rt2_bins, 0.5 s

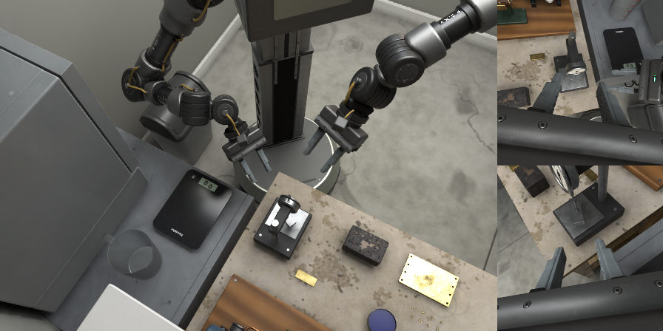R 422 -236 132, 68 25 -68, 34 -94 0, 43. L 509 -114 314, 26 -60 -76, -92 -39 0, 50. Camera 897 -339 1180, -43 7 -90, 26 96 -5

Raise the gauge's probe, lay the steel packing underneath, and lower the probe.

0 127 128 129 128 128 128 155 128 128 129 128 128 128 139
